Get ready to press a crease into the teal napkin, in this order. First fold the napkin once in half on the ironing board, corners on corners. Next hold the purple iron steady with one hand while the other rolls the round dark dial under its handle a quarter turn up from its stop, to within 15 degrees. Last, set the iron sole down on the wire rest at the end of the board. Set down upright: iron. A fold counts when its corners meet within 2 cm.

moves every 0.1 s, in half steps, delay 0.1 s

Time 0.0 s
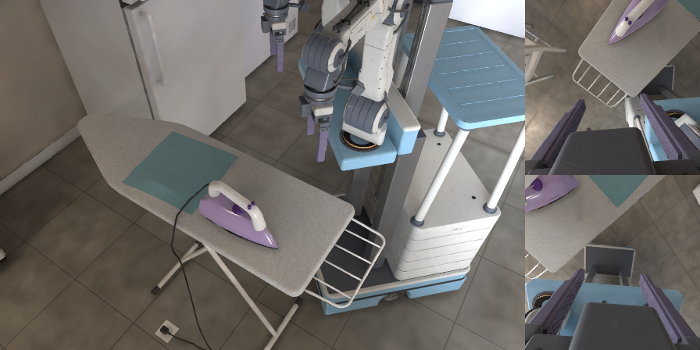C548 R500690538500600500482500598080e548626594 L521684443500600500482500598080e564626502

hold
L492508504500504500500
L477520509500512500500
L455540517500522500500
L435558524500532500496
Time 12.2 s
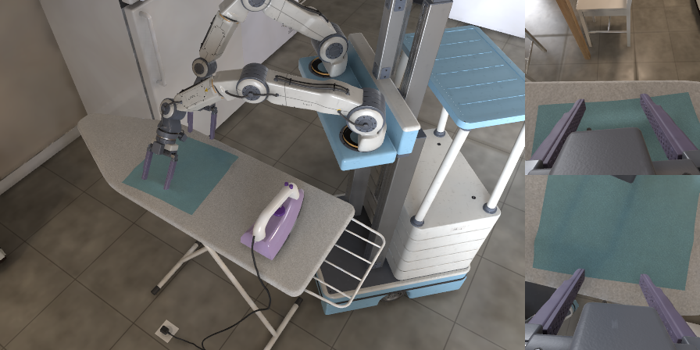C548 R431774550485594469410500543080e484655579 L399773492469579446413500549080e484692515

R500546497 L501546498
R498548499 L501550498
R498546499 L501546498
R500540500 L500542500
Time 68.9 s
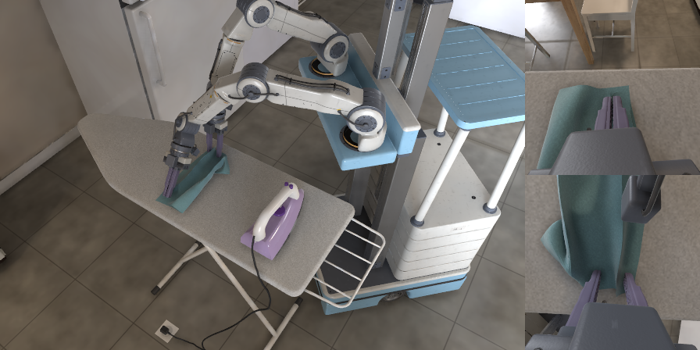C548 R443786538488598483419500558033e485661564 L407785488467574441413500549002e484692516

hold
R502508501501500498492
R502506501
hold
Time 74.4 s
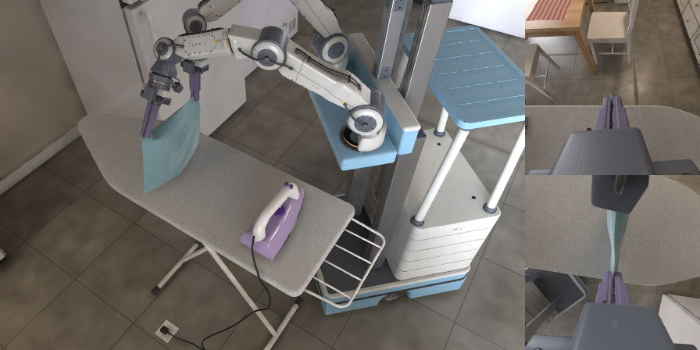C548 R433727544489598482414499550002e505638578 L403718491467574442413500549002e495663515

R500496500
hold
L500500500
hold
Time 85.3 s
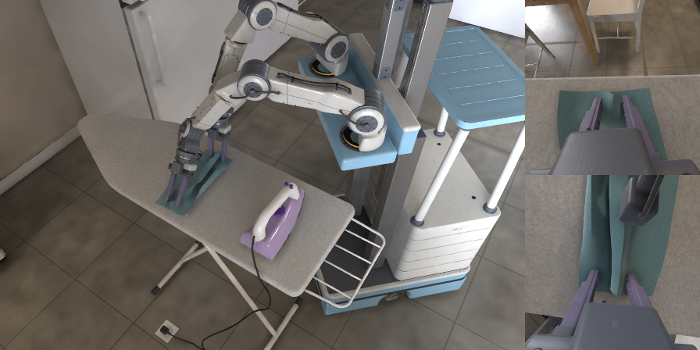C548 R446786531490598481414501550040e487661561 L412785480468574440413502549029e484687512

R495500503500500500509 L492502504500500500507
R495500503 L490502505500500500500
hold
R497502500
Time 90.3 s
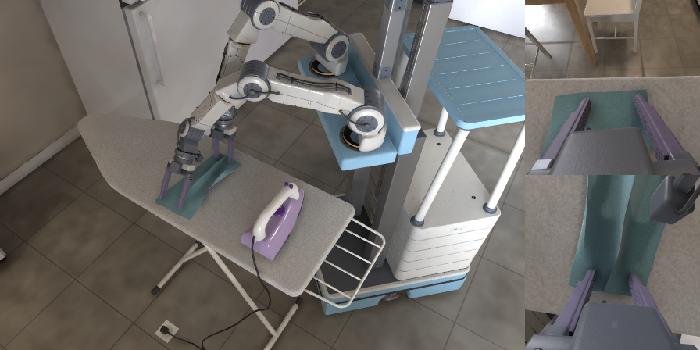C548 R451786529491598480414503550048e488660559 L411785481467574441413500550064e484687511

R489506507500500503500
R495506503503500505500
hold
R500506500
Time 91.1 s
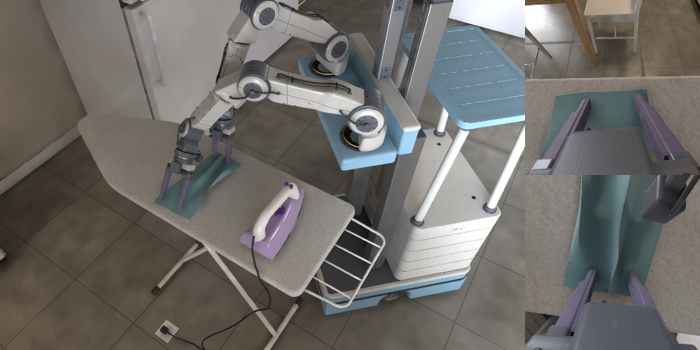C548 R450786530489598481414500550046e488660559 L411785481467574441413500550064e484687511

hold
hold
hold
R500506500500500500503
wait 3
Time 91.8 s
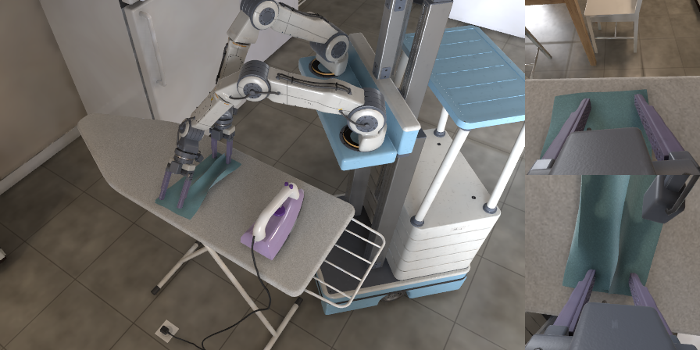C548 R450786530489598481414500550049e488660559 L411785481467574441413500550064e484687511

hold
R500508500502500501503
R504508498
R505506497500500500506
R508506496
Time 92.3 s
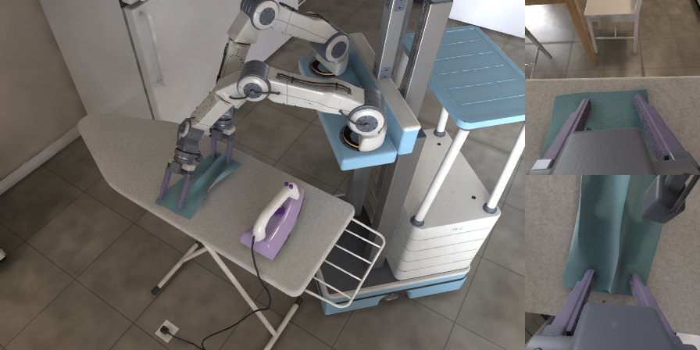C548 R450786530488598481414499550057e488660559 L411785481467574441413500550064e484687511

R511508496501500498506
R512508495
R512508495501498498506
R512508495
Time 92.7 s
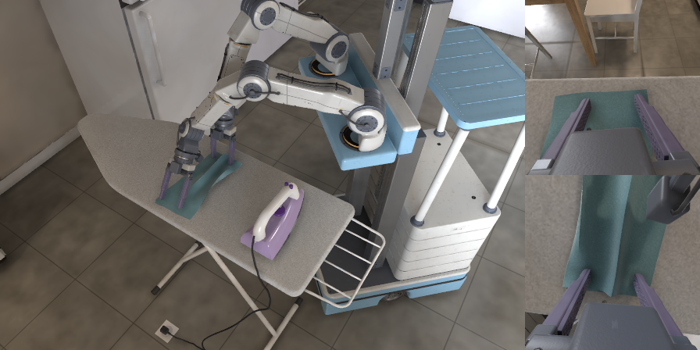C548 R451786529488598481414499551068e489659559 L411785481467574441413500549064e484687511

R512508495500498500506
R512508495
R512508495500500500506
R512508495
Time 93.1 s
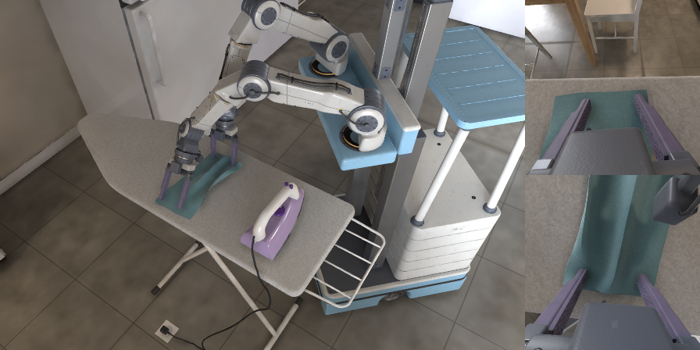C548 R452786528488597481413499550078e489659558 L411785481467574441413500550064e484687511

hold
hold
R507508498
hold
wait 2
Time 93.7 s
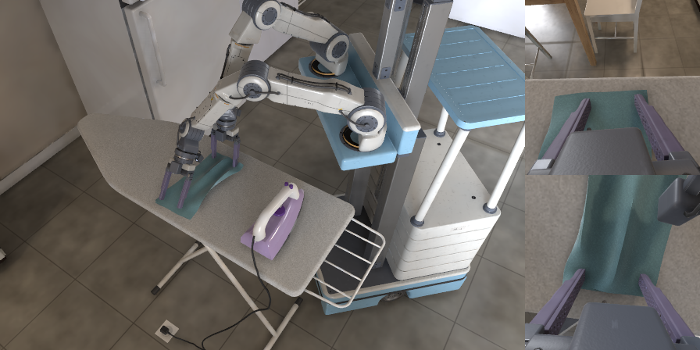C548 R453786528488597481414500550078e490659558 L411785481467574441413500550064e484687511

R506502500 L504502498
R506494500 L504492498
R506478500 L503476497
R503460500 L501460498
R500446500 L500444500
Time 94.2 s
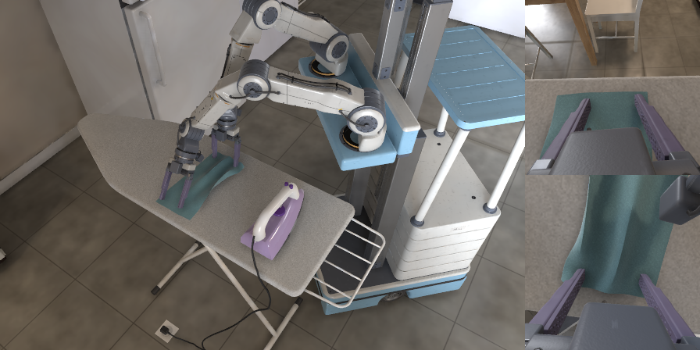C548 R453785528489598481413500550079e490658558 L411784481467574441413501549064e485686511

R500442500 L500442500
R500458500 L500458500
L500478500
R500496500
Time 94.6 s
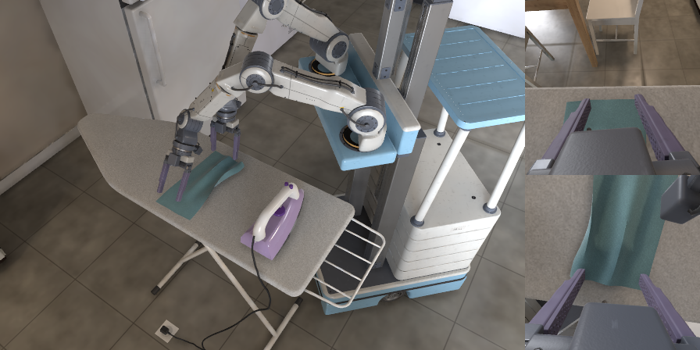C548 R453775528488597481413499550079e495652561 L411775480467574441413500549064e487679511

hold
hold
R500498500500500500460 L518486494504502498500
R500494500500500500460 L539470488508502494500
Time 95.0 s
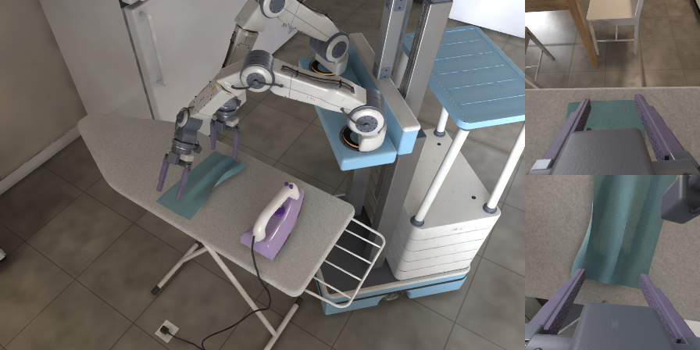C548 R453775528489598481413500550079e495651561 L411774481467574441413501549064e487678511

R498494499500500500460 L565446482513502490500
R497498495500500500460 L583432479519502487500
R496502483500500500463 L597422475523504485500
R495506472 L603418472524504484503
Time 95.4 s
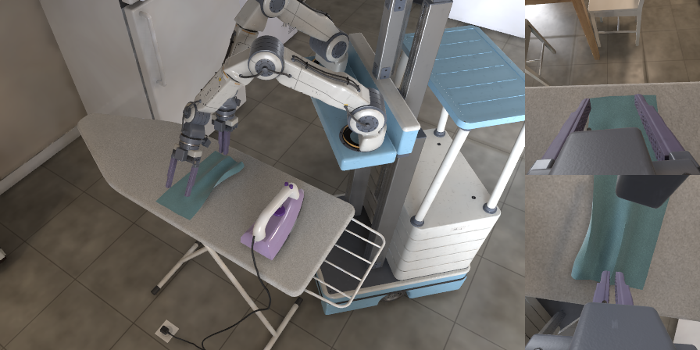C548 R453774527489598481413500550000e495651561 L422765478471581449414501551064e493666507

R493512462 L605418471524504484500
R491518458 L605418471524504484500
R488526453 L610422472525504482500
R486532449 L614428471525504482500
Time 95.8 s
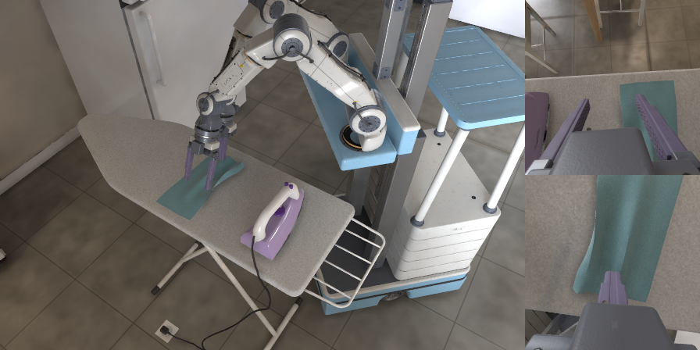C548 R452776521489598481413500550000e495654558 L440750473477589462416501554067e508647500

R489536454 L619440467525502482500
R498534462 L625448467525504482500
R515528470 L629460465525504482500
R526522475 L631470466525504482503
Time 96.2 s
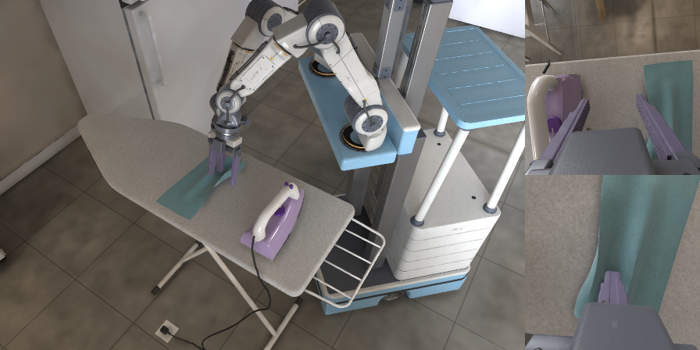C548 R451783513489598481413500550000e492661552 L461740467485596476417501556067e526635495

R534516479 L632478465525504482500
R534512482 L633484466525504482500
R529508485 L628498467524504484500
R523506488 L617512470523504485500
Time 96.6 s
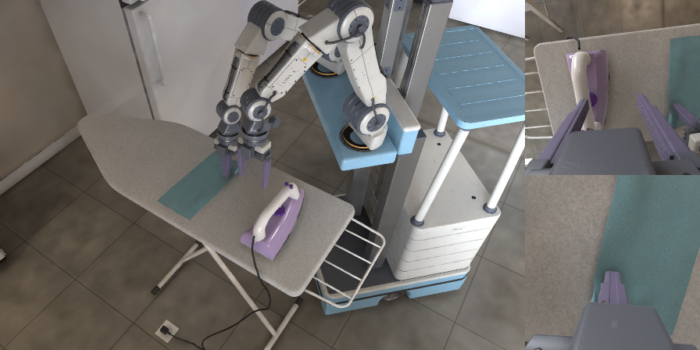C548 R456785509489598481413500550000e494662548 L484736461494599491419500558070e540630492

L582534478515502489500
R507500495 L547546488
R503488500 L517538496
R503472500 L506520500
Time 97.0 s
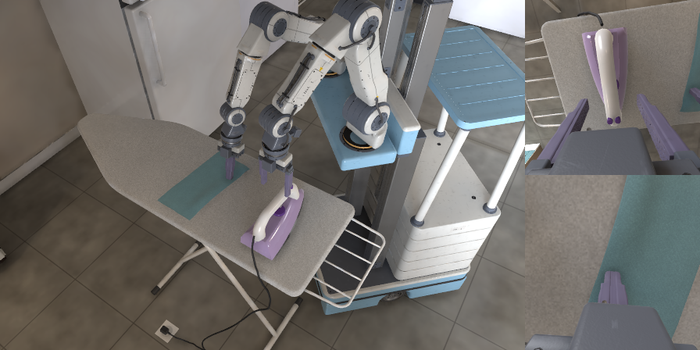C548 R458786508489598481413500550000e495662547 L498741457499600500419500559070e544629489

R502446501
R500428500 L500500500500500500500
R500442500
R500468500
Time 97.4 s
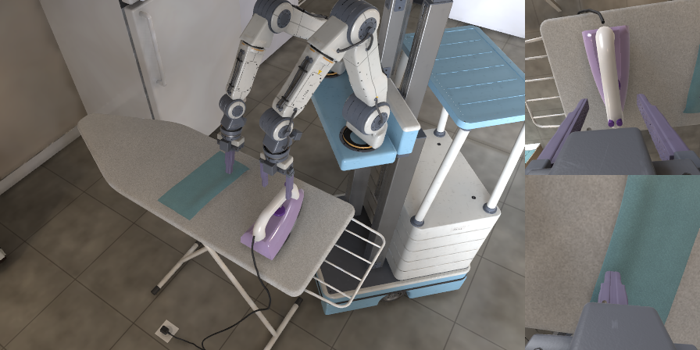C548 R458777508488597481413500550000e498657549 L498743457500600500419500559070e543629488

L500500500
hold
hold
R506492492498492499500
R514482483497484497500
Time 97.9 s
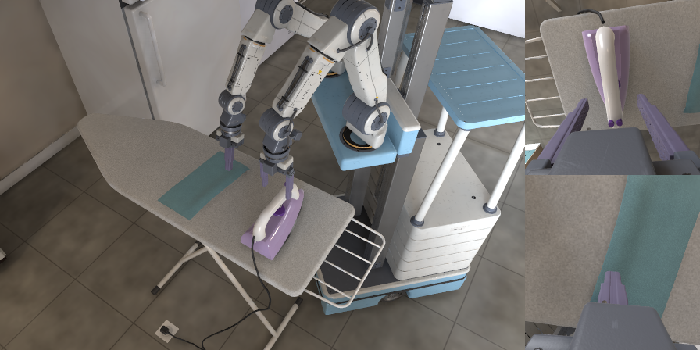C548 R458774508489598481413500550000e500654551 L498743457500600500419500559070e543630488

R523472473494476495500
R530466465491470495500
R535464462488466492500
R536460460485466493500
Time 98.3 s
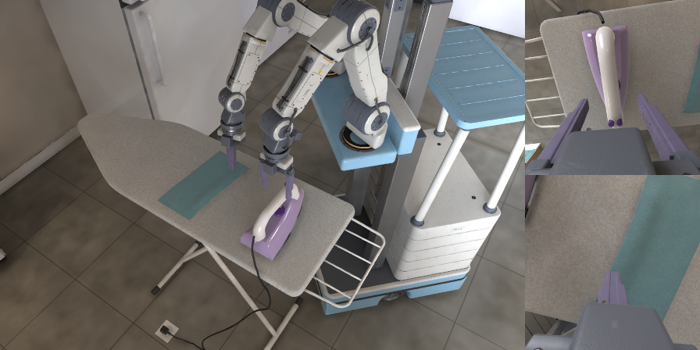C548 R462770504493597477408503539000e501653551 L498743457500600500419500559070e543629488

R535460459484466494500
R534460460481466494500
R535460459480464496500
R535460462477464496500
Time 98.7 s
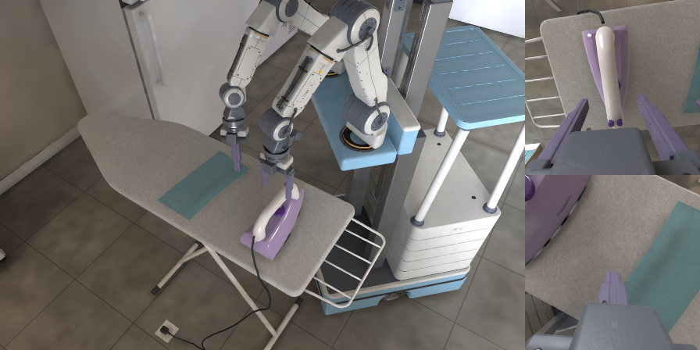C548 R468764497502595468402509519000e503650552 L498743457500600500419500559070e543630488

R535460459476466498500
R535460459473466498500
R535460459472466500500
R535460459470468501500
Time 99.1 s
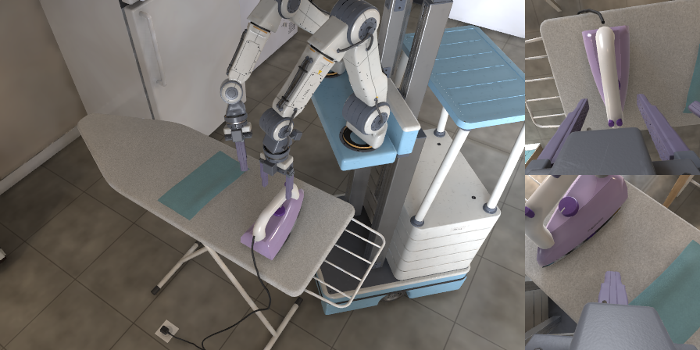C548 R474757490512589456401511497000e505648554 L498743457500600500419500559070e543629488

R534462460469470503500
R532466462469470503500
R532476462469470503500
R531486461469472503500
